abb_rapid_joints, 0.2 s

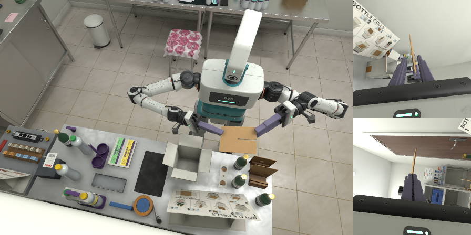R joints 66 68 -54 136 -28 4 38, 401 -34 439, 34 91 24, 0 26 -97, 2. L joints 99 77 -48 135 -77 48 105, 390 118 478, 64 -74 -20, 0 -26 96, 32. Torso joints 372. Base. Camera 828 -133 1315, -47 -11 -88, -19 98 -2
T_ROB_R: MoveAbsJ [66.1,67.8,-53.5,135.7,-27.8,4.3,37.9], vmax, fine, tool0;
T_ROB_R: g_MoveTo 1.9;
T_ROB_L: MoveAbsJ [98.9,77.4,-47.7,135.1,-76.9,47.9,105.0], vmax, fine, tool0;
T_ROB_L: g_MoveTo 31.9;
Set_torso [371.6];
Set_base [0.0,0.0,0.0];

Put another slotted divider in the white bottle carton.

T_ROB_R: MoveAbsJ [74.2,71.7,-59.3,135.0,-28.1,7.1,40.5], vmax, fine, tool0;
T_ROB_R: g_MoveTo 0.0;
T_ROB_L: MoveAbsJ [96.9,83.2,-45.2,133.8,-65.5,49.1,90.5], vmax, fine, tool0;
